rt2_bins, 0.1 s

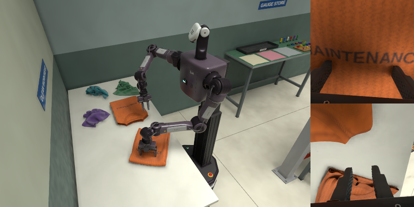R 349 -261 922, 3 31 -95, -100 9 0, 30. L 508 95 821, 0 0 -100, -81 58 0, 97. Base. Camera 836 909 1921, -35 -72 -60, -89 46 -3

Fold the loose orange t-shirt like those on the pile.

0 128 128 128 128 128 128 185 130 128 128 127 128 121 29 128 128 128
